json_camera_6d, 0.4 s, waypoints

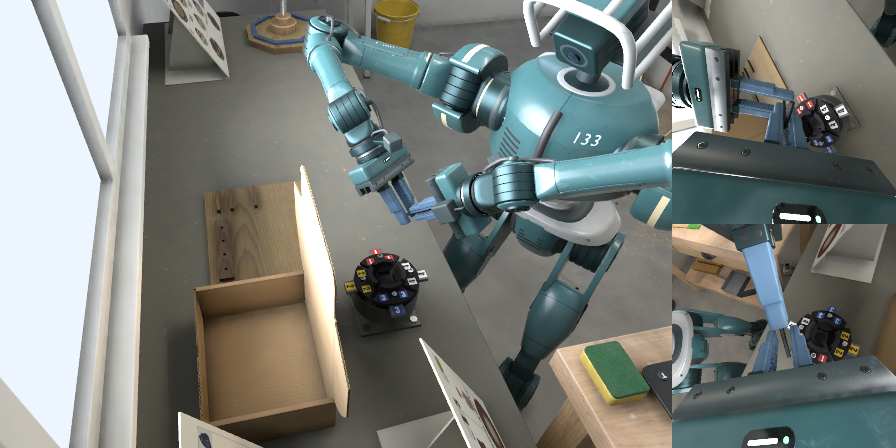R 129 -18 972, 51 84 17, -68 52 -52, 19. L 147 -22 946, -53 15 84, 50 85 17, 5. Base. Camera 878, 2 -70 -71
{"right": {"position": [0.129, -0.018, 0.972], "rotation": [0.526, -0.150, -0.837, -0.680, 0.517, -0.520], "gripper": 0.019}, "left": {"position": [0.147, -0.022, 0.946], "rotation": [0.682, -0.510, 0.524, 0.504, 0.847, 0.168], "gripper": 0.005}, "base": [0.000, 0.000, 0.000]}

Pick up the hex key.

{"right": {"position": [0.127, -0.022, 0.971], "rotation": [0.526, -0.151, -0.837, -0.680, 0.516, -0.520], "gripper": 0.028}, "left": {"position": [0.147, -0.023, 0.945], "rotation": [0.682, -0.510, 0.524, 0.504, 0.847, 0.168], "gripper": 0.000}, "base": [0.000, 0.000, 0.000]}
